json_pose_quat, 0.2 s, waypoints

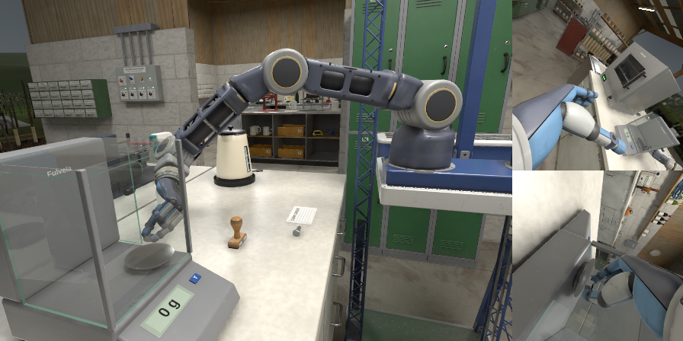R 617 -655 124, 77 -28 -57, 34 94 0, 8, tips 13 23 104, 13 52 105, 6 37 56, -8 35 50. L 634 56 359, 1 -100 -5, -96 -3 28, 81, tips 13 10 103, 18 -89 104, 3 -89 105, -11 -90 102. Camera 1052 -280 396, -91 -32 -27, -32 95 -3
{"right": {"position": [0.617, -0.655, 0.124], "rotation": [0.456, 0.154, 0.873, -0.081], "gripper": 0.008, "thumb": [0.013, 0.023, 0.104], "index": [0.013, 0.052, 0.105], "middle": [0.006, 0.037, 0.056], "ring": [-0.008, 0.035, 0.050]}, "left": {"position": [0.634, 0.056, 0.359], "rotation": [0.548, 0.584, -0.430, 0.416], "gripper": 0.081, "thumb": [0.013, 0.010, 0.103], "index": [0.018, -0.089, 0.104], "middle": [0.003, -0.089, 0.105], "ring": [-0.011, -0.090, 0.102]}}

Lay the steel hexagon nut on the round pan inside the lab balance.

{"right": {"position": [0.630, -0.648, 0.112], "gripper": 0.005, "thumb": [0.013, 0.024, 0.104], "index": [0.013, 0.051, 0.105], "ring": [-0.008, 0.034, 0.050]}, "left": {"position": [0.634, 0.057, 0.359], "rotation": [0.548, 0.584, -0.431, 0.417]}}
